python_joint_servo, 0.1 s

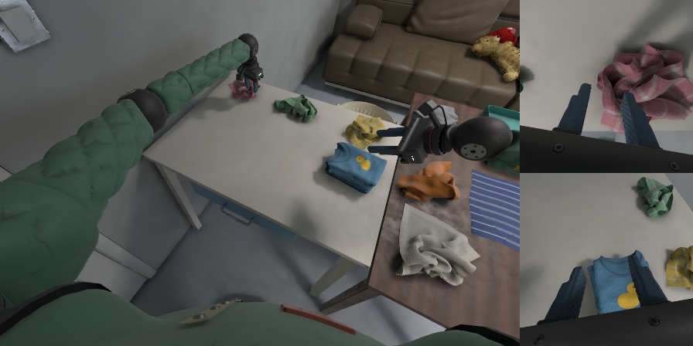R joints 53 82 -68 135 -109 31 -11, 609 -275 984, 51 61 -61, 85 -48 23, 50. L joints 69 16 -67 48 59 -76 -4, 1075 135 821, 21 -3 -98, 54 84 9, 36. Torso joints 692. Base. Head 6 53. Camera 137 3 1441, 59 6 -81, 10 -100 0
right.servo_j([0.931, 1.427, -1.193, 2.358, -1.905, 0.538, -0.187])
right.gripper.move(0.050)
left.servo_j([1.201, 0.276, -1.169, 0.845, 1.036, -1.333, -0.069])
left.gripper.move(0.036)
torso.move(0.692)
base.move(0.000, 0.000, 0.000)
head.move(0.099, 0.929)

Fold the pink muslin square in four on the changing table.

left.servo_j([1.194, 0.263, -1.169, 0.816, 1.031, -1.315, -0.081])
left.gripper.move(0.039)
